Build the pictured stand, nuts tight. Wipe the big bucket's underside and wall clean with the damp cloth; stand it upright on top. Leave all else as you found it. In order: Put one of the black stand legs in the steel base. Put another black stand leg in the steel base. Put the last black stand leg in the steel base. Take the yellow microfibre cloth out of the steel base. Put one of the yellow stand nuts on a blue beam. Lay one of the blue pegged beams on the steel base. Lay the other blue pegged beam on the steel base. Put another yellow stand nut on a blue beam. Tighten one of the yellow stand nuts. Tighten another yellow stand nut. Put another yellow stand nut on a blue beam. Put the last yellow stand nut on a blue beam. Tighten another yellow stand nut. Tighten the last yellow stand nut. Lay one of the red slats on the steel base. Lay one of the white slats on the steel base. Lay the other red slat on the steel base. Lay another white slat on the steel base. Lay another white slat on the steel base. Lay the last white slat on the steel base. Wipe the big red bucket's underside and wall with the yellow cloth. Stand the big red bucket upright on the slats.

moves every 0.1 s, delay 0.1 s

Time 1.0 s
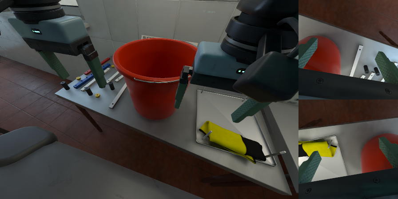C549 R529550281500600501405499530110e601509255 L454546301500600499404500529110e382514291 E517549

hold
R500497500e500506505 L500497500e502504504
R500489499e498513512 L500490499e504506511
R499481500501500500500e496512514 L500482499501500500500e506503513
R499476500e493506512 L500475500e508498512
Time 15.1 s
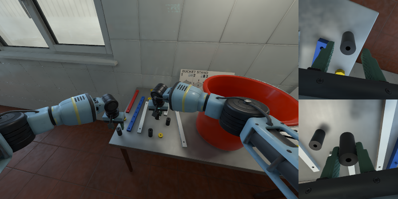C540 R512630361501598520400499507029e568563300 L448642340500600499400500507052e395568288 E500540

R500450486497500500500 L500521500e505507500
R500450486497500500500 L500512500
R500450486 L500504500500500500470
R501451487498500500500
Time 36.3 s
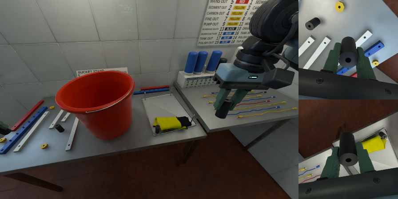C540 R556559305500600500400500507029e621528271 L323608315499599515420508441028e354551235 E500540

L500451502506500500500e498490497
L500451501505500500500e500491499
L500453501505500500500e501492502
L500459502505500500500e500493503
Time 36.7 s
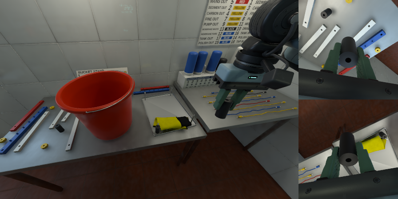C540 R556559306500600500400500507029e621528271 L323586316500597524420514442028e354548234 E500540

L500469501504500500500e501494503
L500483501
hold
L500500500
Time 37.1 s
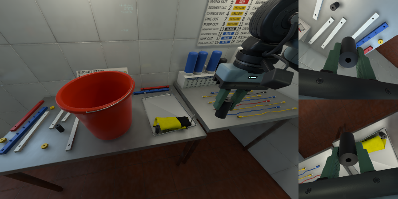C540 R556559306500600500400499507029e621528271 L323570316500595530420518443028e354545235 E500540

hold
hold
B506499494
B517497483
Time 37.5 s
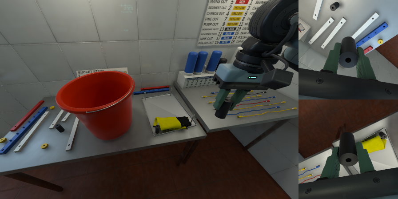C540 R556559306500600500400500507029e621528272 L323570316500595530420518443028e354545235 E500540

B529494470
B540492459
L502501505 B548490450
B554488443
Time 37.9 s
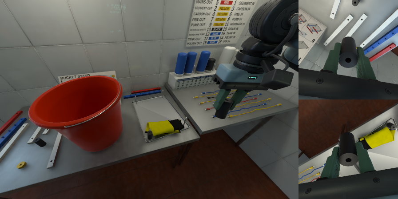C540 R556559306500600501400500507029e621528272 L323570317500595531420518443028e354545235 E500540

B559486438
B562486435
B562486435
B560486437
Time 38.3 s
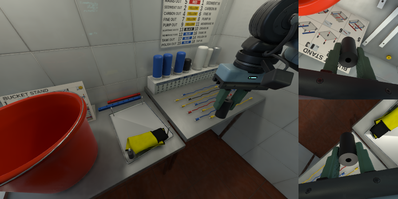C540 R556559306500600500400499507029e619528271 L323570316500595530420518443028e353545228 E500540

B555487442
B549489448
B541491457
B531494467
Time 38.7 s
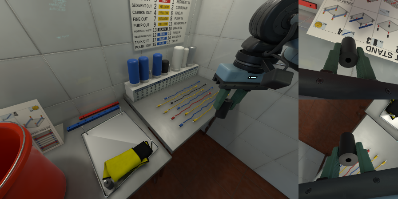C540 R556559306499600500400499507029e619528270 L323570316500595530420518443028e353545230 E500540

B519496480
B508499491
hold
hold
